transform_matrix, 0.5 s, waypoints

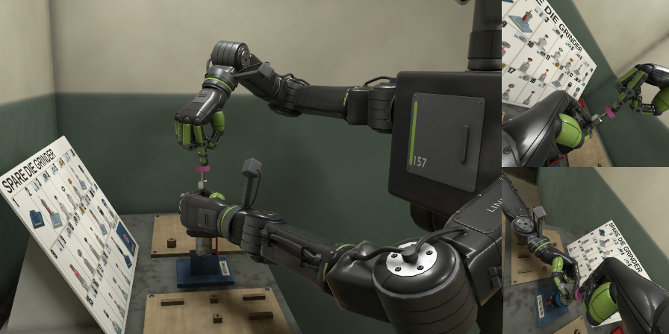R 434 -269 239, -1 0 -100, 82 57 -1, 0, tips 21 44 80, 17 48 125, 6 44 74, -10 40 66, -23 38 60. L 439 -260 168, -28 -96 -3, -96 28 1, 0, tips 16 -37 122, 17 -58 123, 6 -43 72, -10 -40 65, -21 -39 58. Base. Camera 651 616 415, -33 -92 -20, -94 33 2
right matrix: -0.568 0.823 -0.015 0.434 0.823 0.568 -0.002 -0.269 0.006 -0.014 -1.000 0.239; gripper: 0.000; thumb: 0.021 0.044 0.080; index: 0.017 0.048 0.125; middle: 0.006 0.044 0.074; ring: -0.010 0.040 0.066; little: -0.023 0.038 0.060
left matrix: -0.003 -0.959 -0.282 0.439 -0.031 0.282 -0.959 -0.260 1.000 0.006 -0.031 0.168; gripper: 0.000; thumb: 0.016 -0.037 0.122; index: 0.017 -0.058 0.123; middle: 0.006 -0.043 0.072; ring: -0.010 -0.040 0.065; little: -0.021 -0.039 0.058
base: 0.000 0.000 0.000

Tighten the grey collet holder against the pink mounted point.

right matrix: -0.569 0.822 -0.014 0.434 0.822 0.569 -0.003 -0.268 0.005 -0.014 -1.000 0.240; thumb: 0.022 0.044 0.081; index: 0.017 0.049 0.125; middle: 0.006 0.044 0.075; ring: -0.010 0.041 0.066
left matrix: -0.003 -0.960 -0.279 0.438 -0.032 0.278 -0.960 -0.260 0.999 0.006 -0.032 0.169; gripper: 0.014; thumb: 0.015 -0.027 0.124; index: 0.015 -0.068 0.125; middle: 0.006 -0.043 0.075; ring: -0.010 -0.040 0.066; little: -0.021 -0.039 0.060
